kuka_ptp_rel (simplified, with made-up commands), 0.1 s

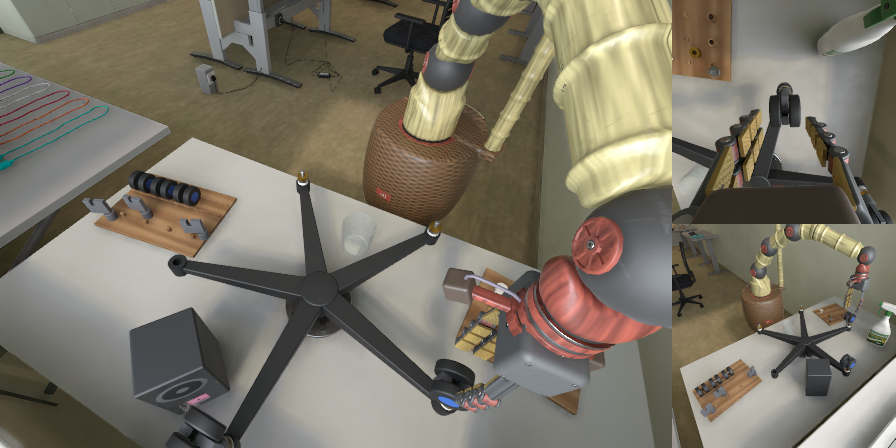R joints -35 37 14 55 0 73 -74, 641 436 263, 0 0 -100, 94 33 0, 58. Torso joints 184. Base. Camera 851 361 679, -48 -41 -78, -70 71 6

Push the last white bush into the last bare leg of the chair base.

; hold
